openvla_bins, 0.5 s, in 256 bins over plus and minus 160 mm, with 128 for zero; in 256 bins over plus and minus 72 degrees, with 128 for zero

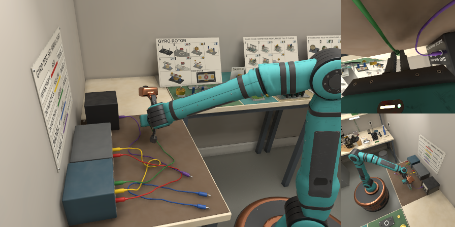R -96 39 1132, -25 14 96, -96 11 -27, 11. Base. Camera 663, 4 -86 -51

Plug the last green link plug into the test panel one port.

128 125 126 128 127 127 0 128 128 128
